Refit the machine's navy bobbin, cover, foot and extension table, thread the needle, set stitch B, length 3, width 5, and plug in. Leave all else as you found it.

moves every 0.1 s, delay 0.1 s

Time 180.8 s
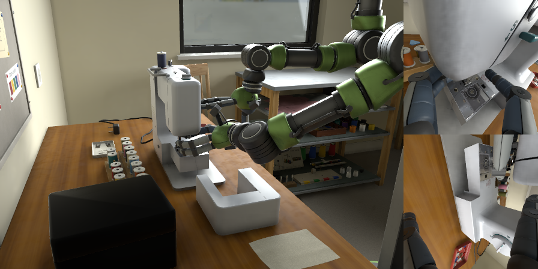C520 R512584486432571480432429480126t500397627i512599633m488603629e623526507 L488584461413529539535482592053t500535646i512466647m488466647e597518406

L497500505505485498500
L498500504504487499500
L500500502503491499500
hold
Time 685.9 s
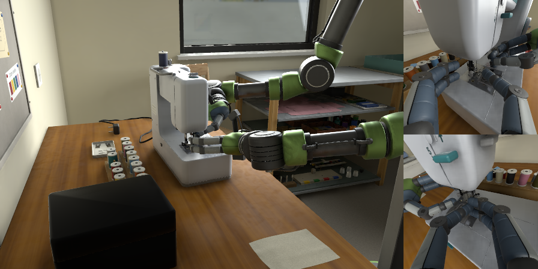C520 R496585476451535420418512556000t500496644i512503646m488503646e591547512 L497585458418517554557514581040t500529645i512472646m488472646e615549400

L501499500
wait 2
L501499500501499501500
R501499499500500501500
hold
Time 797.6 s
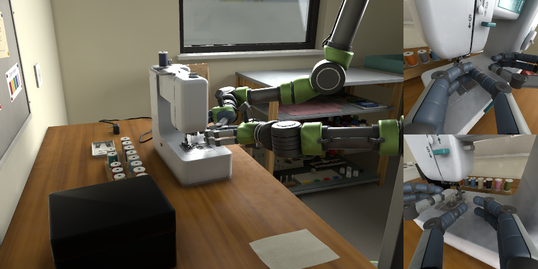C520 R496585487432519429428500570010t500486645i512513647m488513647e600550512 L503583468407518533534500594000t500505645i512496646m488495646e626551400

hold
R500499499
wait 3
L502499499
L503499499
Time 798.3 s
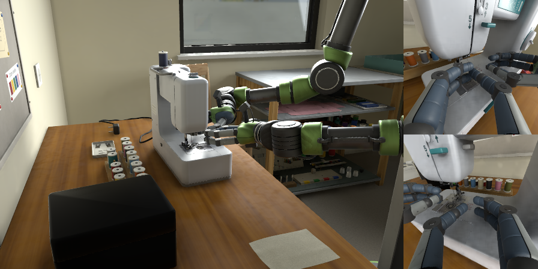C520 R496586486432519430428500570010t500486645i512513647m488513647e599549512 L504583468407517534534500594000t500505645i512496646m488495646e626551400

L504498500
L504498500499501500500
L505498500
hold
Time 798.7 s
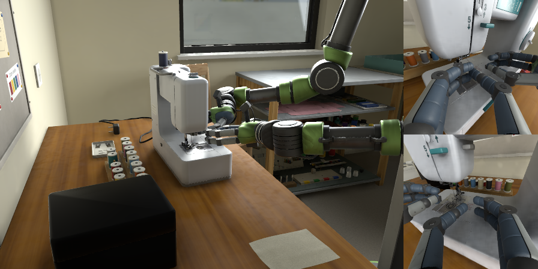C520 R496586487432519430428500570010t500486645i512513647m488513647e599549512 L504583468408518534534500594000t500505645i512496646m488495646e627551400

hold
L502499500t500495498i500504498m500504499
L502499500t500493497i500506497m500506498
hold
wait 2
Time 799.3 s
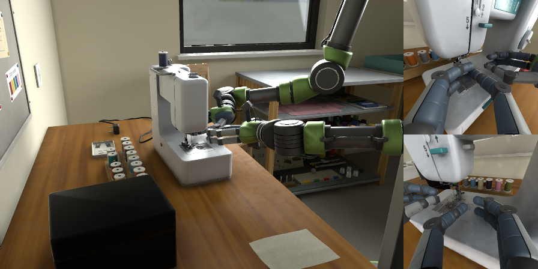C520 R496586487432519430428500570010t500486645i512513647m488513647e599549512 L505583468408518534535501594000t500504644i512497646m488496646e628551400

hold
L501499499
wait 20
R506499501 L503498500
R510499503499500501500i500501500m500501500 L504497500
R514499505499501501500 L506496501
R515498506498501501500 L507495501501500501500
R516498507498501501500 L507495501
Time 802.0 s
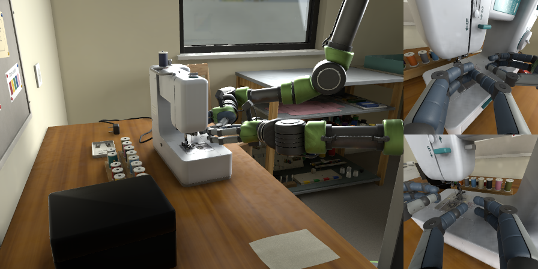C520 R498586487431519430428500570010t500486645i512514647m488514647e601550512 L506582468408518534535501594000t500504644i512497646m488496646e629551399

R516498506t500499501 L507494500
R516499506499501502500 L506494500
R515499506499501502500t500499500 L506494500
R516499506 L507495500
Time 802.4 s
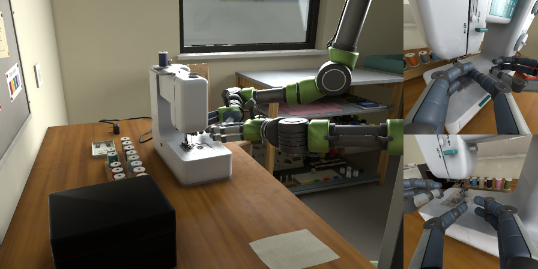C520 R502585489431517430429500570012t500485646i512514647m488514647e605550511 L508581468408517534535500594000t500504644i512497646m488496646e630551399

R516499506498500502500 L507495501
R517499503498501502500 L507494501t500494497
R517499500498501502500 L507493501i500507497
R518499497498502502500 L507492500
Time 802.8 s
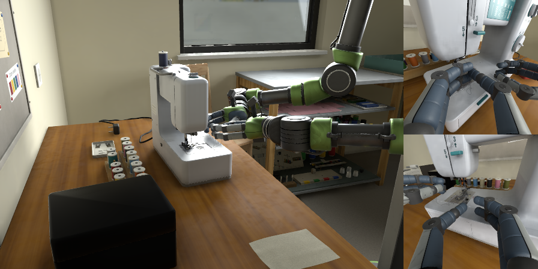C520 R507585491430514430430500571012t500485645i512514647m488514647e609551510 L509579469408517534535500594000t500503644i512495647m488496646e632551398

R519499496498502503500 L507490500
R520500495498502503500 L507490501
R519500495498502503500 L507491501
R519500495497502502500 L507491501
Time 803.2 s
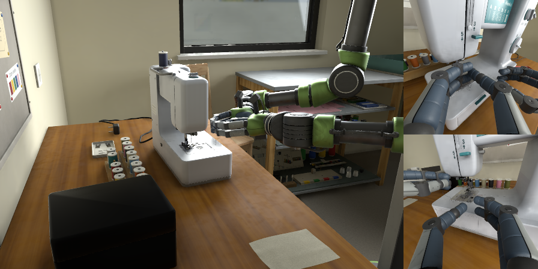C520 R512585490428511431431500572012t500485645i512514647m488514647e615551507 L510577469408517534535500594000t500503644i512496647m488496646e633551398

R518500495497502502500 L505492501
R518500495498502502500 L504492501
R517500495498502503500 L504491501t500495498i500505498m500504498
R514501492 L505491500t500499500i500501500m500501500
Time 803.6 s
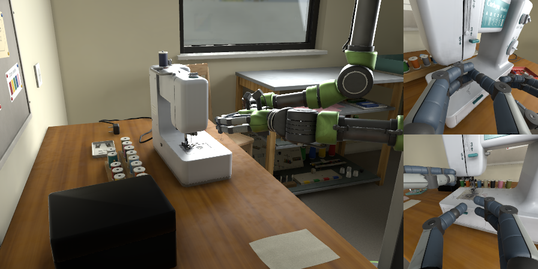C520 R517585489427508433432500574012t500485645i512514647m488514647e620551505 L512575469408517534535500594000t500503644i512497646m488496646e635551397

R510500490498501502500 L505491500
R507500488498501502500 L505491501t500499500m500501500
R505500487 L505492501
R504500487499501502500
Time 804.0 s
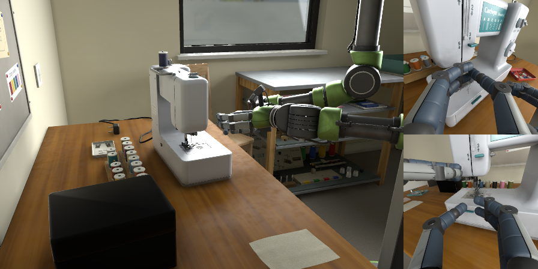C520 R521586487425505434434500575012t500485645i512514647m488514647e624551503 L513572469408517534535500594000t500504645i512496647m488496646e636551396

R504500487499501501500 L503496500
R504500486499501502500 Li500501499
R504500487499502502500 Lt500498499i500502499m500502499
R504500486 Lt500496498i500504498m500503498
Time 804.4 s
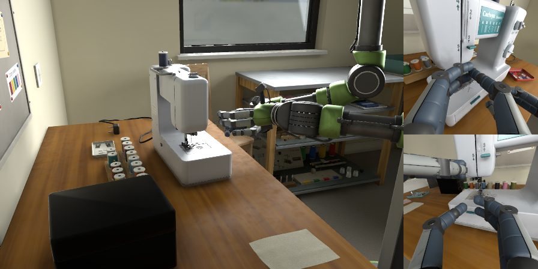C520 R522586483424503435434500576012t500485645i512514647m488514647e626551502 L514571470408517534535500594000t500504645i512496647m488496647e636551396

R504500487499501501500 Lm500504498
R504500491 Lt500492496i500507497m500506497
Li500507497
Lt500493497
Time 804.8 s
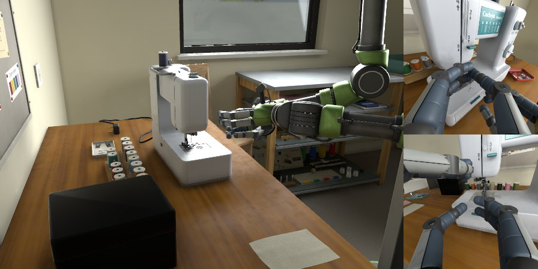C520 R523586478423501436436500577012t500485645i512514647m488514647e629551502 L514571470408517534535500594000t500503645i512497646m488496646e636551396

R501499499
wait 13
R500498498
R499497496
R499496495
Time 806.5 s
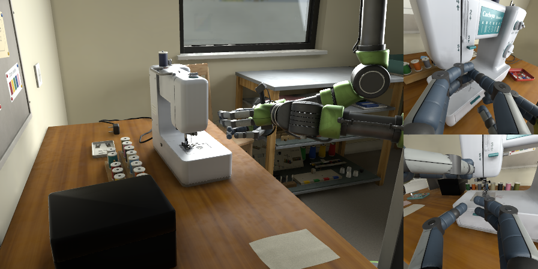C520 R523586478423501436436500577012t500485645i512514647m488514647e629550502 L514571470408517534535500594000t500503644i512497646m488496646e636551396

R498496494
R498495494
R498495494
R498495495
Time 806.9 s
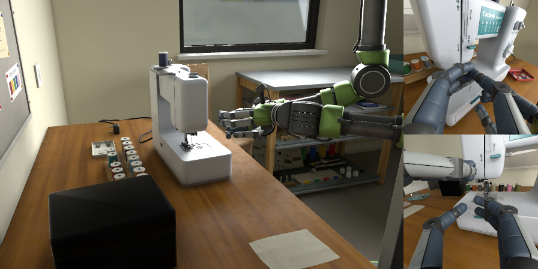C520 R522585476423501436436500577012t500485645i512514647m488514647e629550502 L514571470408517534535500594000t500503644i512497646m488496646e636551396

R499496495
R499497496
hold
hold
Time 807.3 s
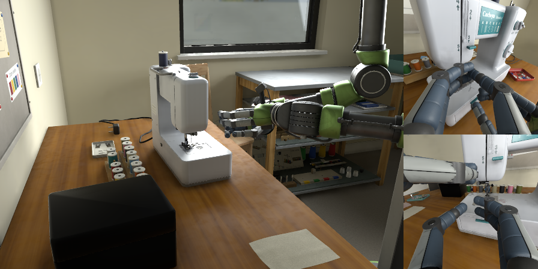C520 R521584475424501436436500576012t500485645i512514647m488514647e629550503 L514571470408517534535500594000t500503644i512497646m488496646e636551396

hold
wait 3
R499497499496500498500t500498500i500502500m500502500
R498495498493500495500t500497500i500503500m500503500
R496493496490500492500i500503500
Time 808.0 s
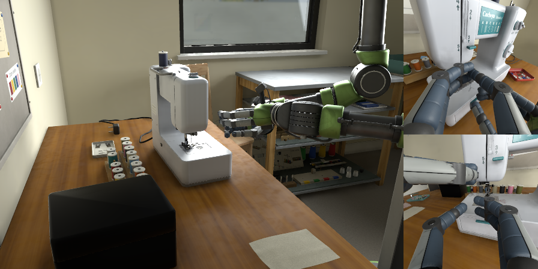C520 R521583474423501436436500577013t500484645i512514647m488514647e629550503 L514571470408517534535500594000t500503644i512497646m488496646e636551396

R495493496489500490500t500497500i500503500m500503500
R495493496489500490500
R495493496489500491500
R496494495490500492500
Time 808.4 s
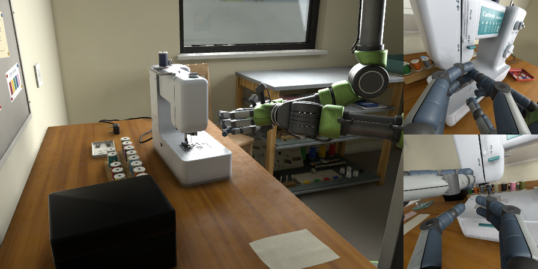C520 R519582473423501436436515576020t500481645i512518647m488518647e628551503 L514571470408517534535500594000t500503644i512497646m488496646e636551396

R496495495492500494500
R496497495494500495500
R496497495495500496500
R495497495495501496500
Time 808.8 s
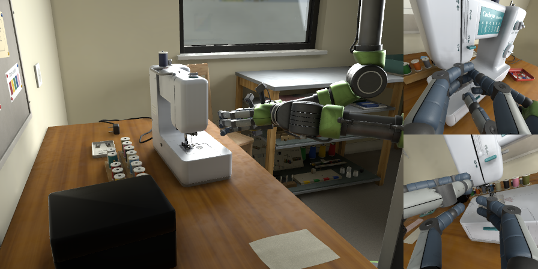C520 R518580472424500436438527574021t500480645i512518647m488518647e627551504 L514570470408517534535500594000t500503644i512497646m488496646e636551396

R495497495495501496500
hold
hold
hold
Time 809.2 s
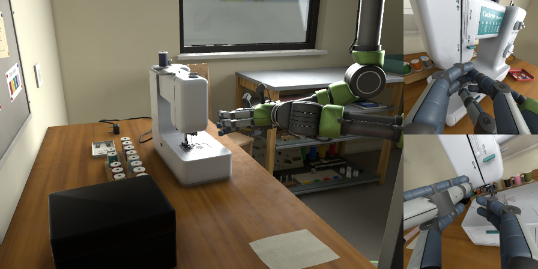C520 R516579470423500436440533573021t500480645i512518647m488518647e626551504 L514571470408517534535500594000t500503644i512497646m488496646e636551396

R501499499
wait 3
Rt500501500i500498500m500498500
Rt500505500i500494500m500495500
Rm500495500
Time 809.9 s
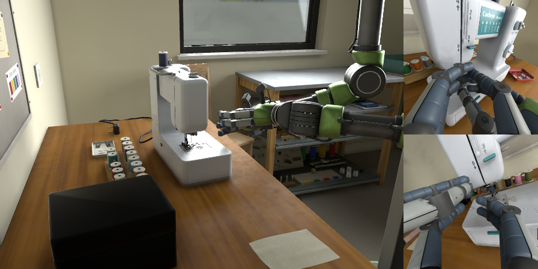C520 R516579470423500436440534572019t500481645i512517647m488517647e626551504 L514571470408517534535500594000t500503644i512497646m488496646e636551396

Rt500505500i500494500m500495500
Rt500505500i500494500m500495500
Rt500505500i500494500m500495500
Rt500505500i500494500m500495500
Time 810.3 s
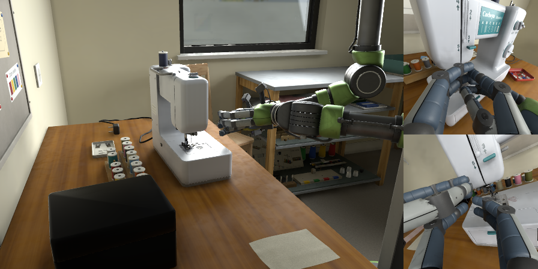C520 R516579470423500436440534572006t500487645i512510647m488511647e626551504 L514571470408517534535500594000t500503644i512497646m488496646e636551396

Rt500505500i500495500m500494500
Rt500505500m500495500
Rt500502499i500497499m500498499
Rt500505498i500494498m500495498 Lt500496498i500505498m500504499
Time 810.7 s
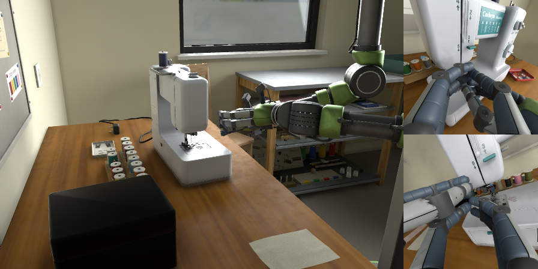C520 R516579470423500436440534572000t500493645i512505647m488505647e626551504 L514570470408517534535500594000t500503644i512497646m488496646e636551396

Rt500508496i500492496m500493497 Lt500498499i500503499m500502499
hold
Ri500492497 Lm500502499
Ri500493497
Lm500503499
Li500503499
Li500503498
hold
L500499500500499500500t500499499i500501499m500501499
Lt500502500i500498500m500499500
Lt500511501i500490501m500490501
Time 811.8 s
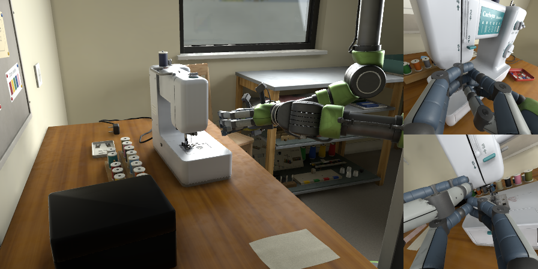C520 R516579470423500436440534572000t500495644i512503646m488503646e626551504 L514570470407517534534500594000t500504645i512496646m488496646e636551396

L501499500t500505501i500495500m500496501
R501500502501500500500 L502498499t500511501i500489500m500489501
R501500505502500500500 L502498497t500503500i500497500m500497500
R501501507503500501500 L503498495t500509500i500491500m500491500
